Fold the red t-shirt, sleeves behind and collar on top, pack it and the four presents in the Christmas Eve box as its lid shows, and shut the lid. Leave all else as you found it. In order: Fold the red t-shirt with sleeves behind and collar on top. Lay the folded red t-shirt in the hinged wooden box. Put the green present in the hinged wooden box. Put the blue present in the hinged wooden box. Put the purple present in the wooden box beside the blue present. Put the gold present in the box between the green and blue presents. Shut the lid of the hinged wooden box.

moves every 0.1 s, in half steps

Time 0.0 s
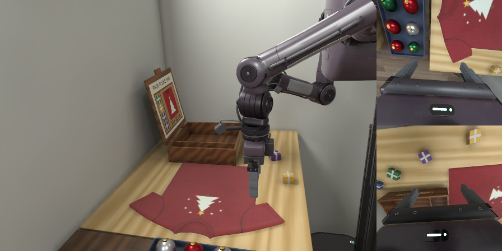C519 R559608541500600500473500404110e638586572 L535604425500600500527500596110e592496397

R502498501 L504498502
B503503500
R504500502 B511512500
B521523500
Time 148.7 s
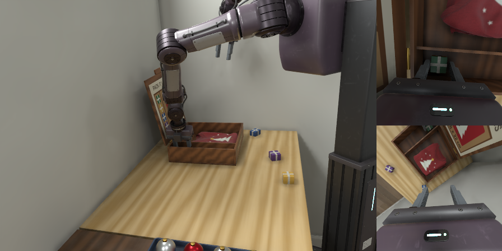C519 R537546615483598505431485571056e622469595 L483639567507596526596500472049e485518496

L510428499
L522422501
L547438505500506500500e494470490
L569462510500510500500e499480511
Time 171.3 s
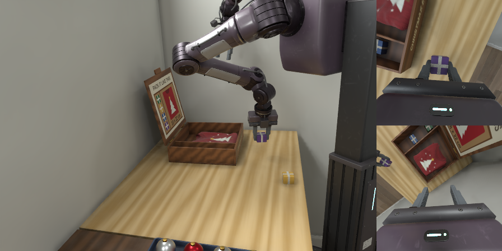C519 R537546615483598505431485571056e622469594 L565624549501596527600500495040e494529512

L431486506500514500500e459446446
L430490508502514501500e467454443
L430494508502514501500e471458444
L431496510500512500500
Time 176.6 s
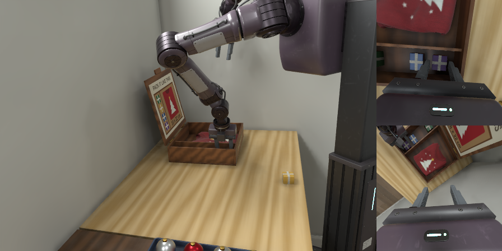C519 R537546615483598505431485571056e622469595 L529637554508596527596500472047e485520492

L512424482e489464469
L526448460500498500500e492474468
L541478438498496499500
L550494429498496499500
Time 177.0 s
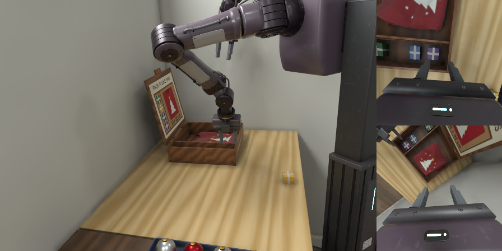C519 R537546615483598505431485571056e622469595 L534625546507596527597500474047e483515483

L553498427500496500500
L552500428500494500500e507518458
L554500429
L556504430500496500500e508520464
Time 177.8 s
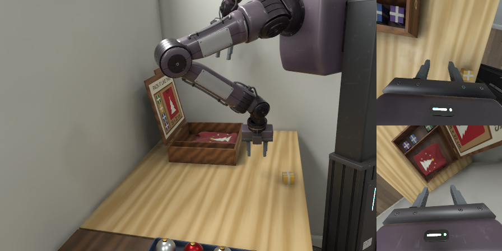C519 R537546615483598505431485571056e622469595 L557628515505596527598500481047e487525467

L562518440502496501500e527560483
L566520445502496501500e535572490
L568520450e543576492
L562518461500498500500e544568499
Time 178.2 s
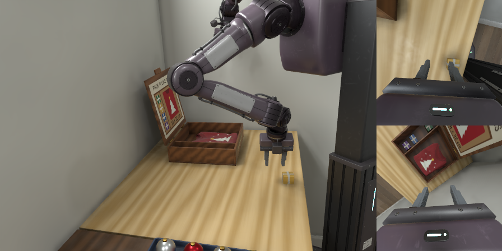C519 R537546615483598505431485571056e622469595 L571633502505596527599500483047e495541464

L552516471e540554497
L540512481502498501500e535540490
L530508487e527528492
L517504493
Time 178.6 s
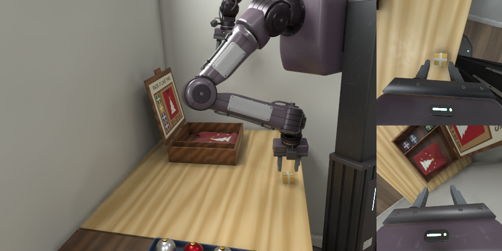C519 R537546615483598505431485571056e622469594 L580636497504596528599500484047e504551463

L508500498500500500500
hold
hold
hold
hold
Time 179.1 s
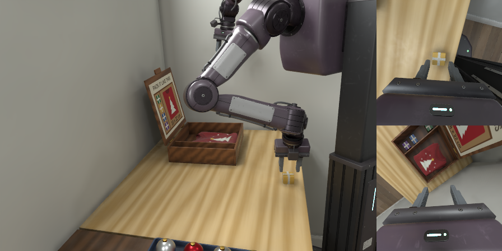C519 R537546615483598505431485571056e622469594 L581636497504596528599500484047e504551463

L502502501500500500511
L501506503
L500510504
L502514505
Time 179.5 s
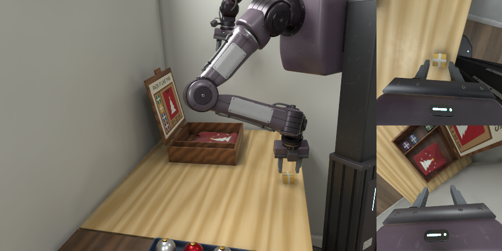C519 R537546615483598505431485571056e622469594 L580638498504596528599500484056e504551463

L503520506
L503522506
L504522505
L503524506
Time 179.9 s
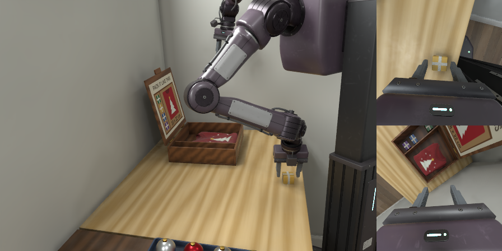C519 R537546615483598505431485571056e622469594 L581643500504596528599500484058e505552464

L503520506
L504516502
L504512502
L504508502
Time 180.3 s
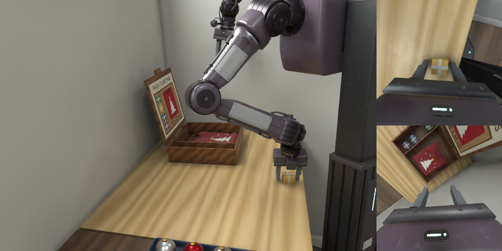C519 R537546615483598505431485571056e622469594 L581647501504596528599500485058e505553464

L504504500
hold
hold
L503498499499500502497
hold
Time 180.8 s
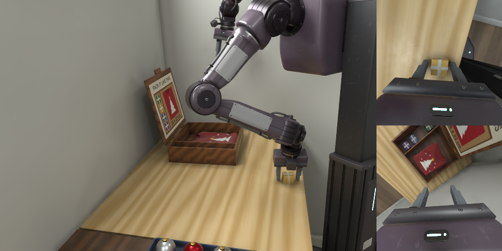C519 R537546615483598505431485571056e622469594 L581647501504596527599500484058e506554465

L503498499500500500500
hold
hold
L503500499500500500497
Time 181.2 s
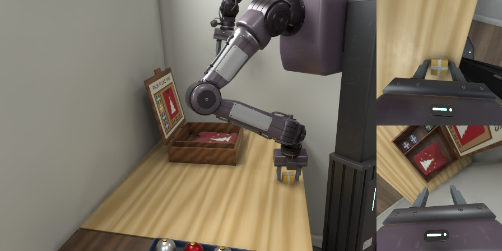C519 R537546615483598505431485571056e622469594 L581647501504596527599500484055e506554465

hold
L501498498500500500497
hold
L503500499500500500497
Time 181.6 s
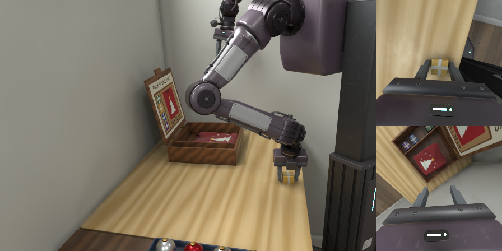C519 R537546615483598505431485571056e622469594 L581647501504596527599500484049e506553465

hold
L503498499500500500497
L503498499
L503500499500500500497
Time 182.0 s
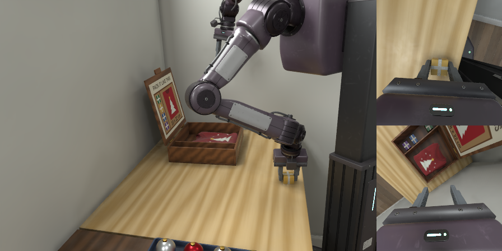C519 R537546615483598505431485571056e622469594 L581647501505596527599500484043e506553464

hold
L503498499500500500497
hold
L503500499501500503497
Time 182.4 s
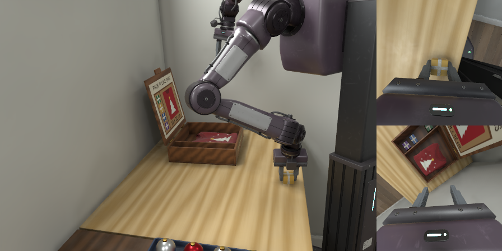C519 R537546615483598505431485571056e622469594 L581647501505596527599499484038e505553464

hold
L503498499500500500500
hold
hold
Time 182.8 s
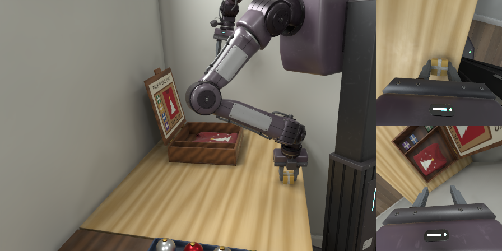C519 R537546615483598505431485571056e622469594 L581647501504596527599500484038e506554465

hold
L499488497
L496476498
L490466501
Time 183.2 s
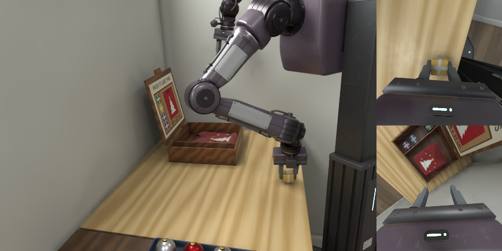C519 R537546615483598505431485571056e622469594 L580644501504596527599500484038e505552464

L482458504
L469454515500502500500e464456494
L457456525500504500500e456442492
L448462533
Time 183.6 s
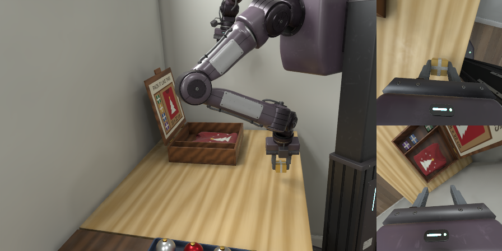C519 R537546615483598505431485571056e622469594 L573635504505596527599500483038e498543462

L448468538500502500500
L446474541500504500500
L446478541
L446478541500502500500
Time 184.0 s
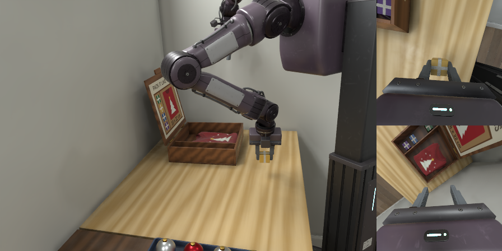C519 R537546615483598505431485571056e622469594 L560629513505596527598500481038e491530459

L445480543500504500500
L447482544
L447484544
L447486547500502500500
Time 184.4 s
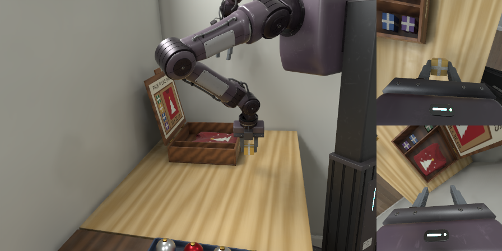C519 R537546615483598505431485571056e622469594 L548625524506596527598500479038e489523459

L447488547500504500500
L448488549
L448490549499502502500e489494524
L447492548499504502500
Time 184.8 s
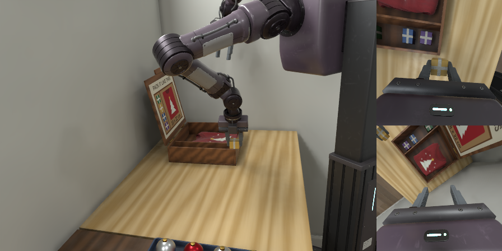C519 R537546615483598505431485571056e622469595 L535623535506596527597500477038e487521463

L447494548
L447496548500502500500
L443498546
L444498545500502500500
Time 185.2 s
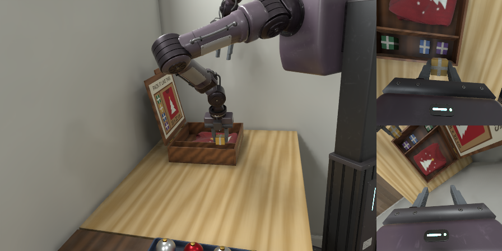C519 R537546615483598505431485571056e622469595 L522622546507596527597500475038e486521467

L444498545
L444500545
L444502545502502501500
L442502544502504501500
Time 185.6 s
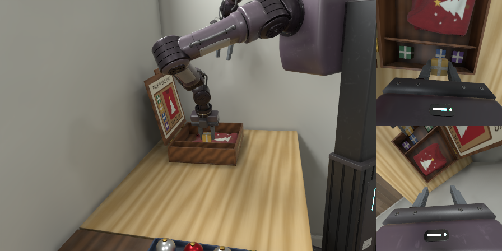C519 R537546615483598505431485571056e622469595 L509623556508596527597500474038e485523472

L444504540
L458514527499502502500
L472524514
L488528505
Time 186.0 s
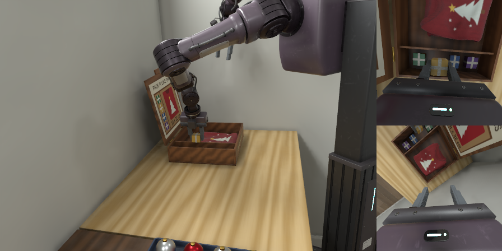C519 R537546615483598505431485571056e622469595 L499626563508596526596500472038e486525478

L497524501e501506514
hold
L501500498
hold
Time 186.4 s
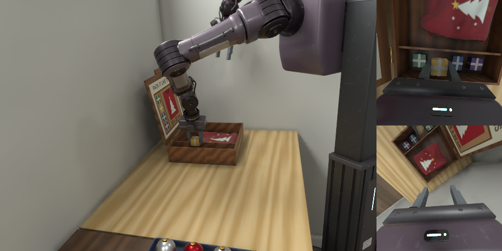C519 R537546615483598505431485571056e622469595 L498629563508596527596500472038e486526479

hold
L503508499
L503518499
L503528499
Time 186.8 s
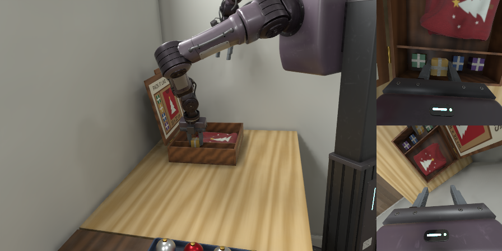C519 R537546615483598505431485571056e622469595 L498632563508596526596500472038e486527480

L503536499
L504540500
L504540497
L504532497
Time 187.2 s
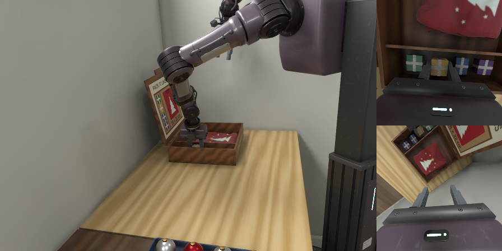C519 R537546615483598505431485571056e622469595 L498641563508596526596500472038e488531482

L503522499
L503508499
L503500499
hold
hold
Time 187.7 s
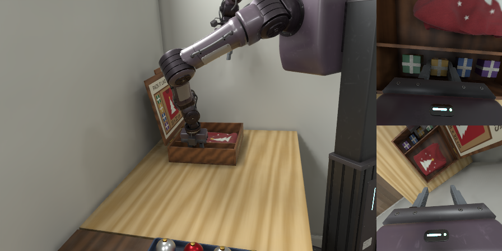C519 R537546615483598505431485571056e622469595 L499644563507596526596500472038e489533483

hold
L503500499
L503502499
L503504499501500498500
L503504499
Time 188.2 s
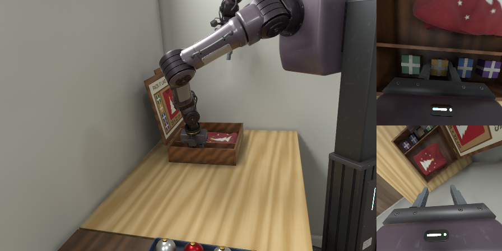C519 R537546615483598505431485571056e622469595 L499645563508596527596499472038e489533483

L503504499
L503502499
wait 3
L501500498500500500507
hold
